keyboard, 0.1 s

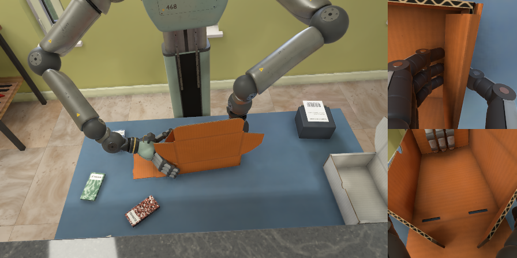R -111 814 570, 92 39 7, 5 7 -100, 126, tips 0 -93 133, 23 91 135, 0 91 135, -23 92 135. L 106 834 605, -3 100 1, 99 3 13, 19, tips 0 18 143, 23 -19 146, 0 -19 146, -23 -19 146. Base. Camera 858, -4 77 64, 100 6 0

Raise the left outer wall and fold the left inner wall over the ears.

L> r1 x19 thumb 0 -6 -3 index 0 3 -1 middle 0 3 -1 ring 0 3 -1
